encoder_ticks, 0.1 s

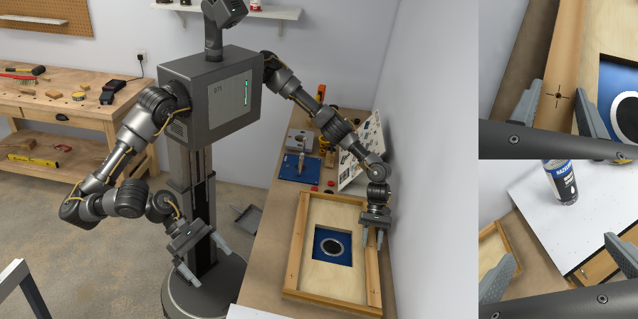R joints -7 51 21 134 -66 -37 -80, 472 -413 305, 81 13 -57, 7 -99 -13, 110. L joints 55 20 -68 29 -45 18 -154, 684 203 56, 34 -62 -71, -88 -48 0, 40. Torso joints 930. Base. Camera 926 -821 1064, -55 61 -56, 73 68 2
1967,2626,2289,3578,1300,1631,1134,110,2678,2271,1277,2381,1536,2256,296,40,930,0,0,2048

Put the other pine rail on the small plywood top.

1966,2626,2290,3579,1300,1631,1135,110,2683,2262,1235,2357,1562,2289,314,1,930,0,0,2048
